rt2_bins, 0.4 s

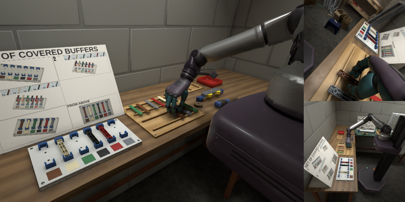R 470 -57 23, 0 0 -100, -13 99 0, 23, tips 15 28 125, 23 66 126, 6 66 125, -10 41 66, -21 39 59. Base. Camera -33 405 398, 74 -50 -45, -53 -85 6

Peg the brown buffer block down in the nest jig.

0 128 128 128 128 128 128 228 128 134 128 128 122 128 128 123 128 128 128 128 128 128 128 128 128 128
